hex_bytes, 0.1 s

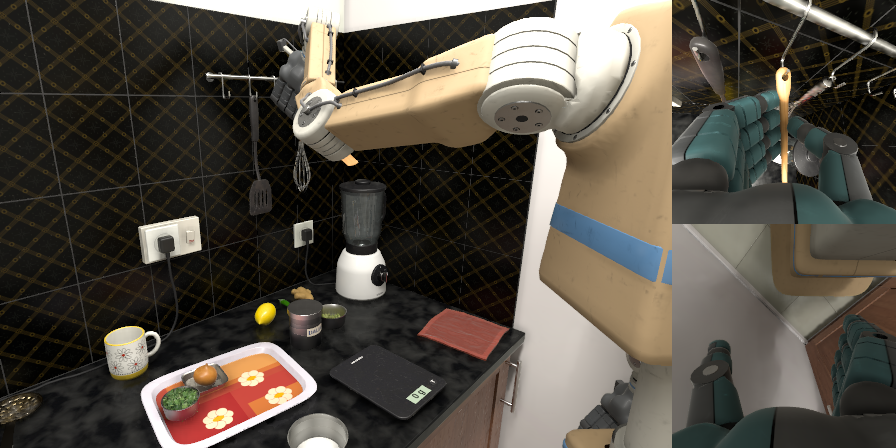R 653 763 744, 0 100 0, -100 0 -1, 156, tips 0 -96 181, 43 93 184, 14 93 184, -14 93 184, -43 93 184. L -102 21 1197, -26 71 66, 65 -38 66, 6, tips 0 17 180, 43 -15 183, 14 -15 183, -14 -15 183, -43 -15 183. Camera 1451, 0 28 96, 100 0 0

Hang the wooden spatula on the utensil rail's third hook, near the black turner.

8008008008008008000008008008008008008008008008008008008008008008007FE7E283181B877867FFF800800800800800800800800800800800800800800800
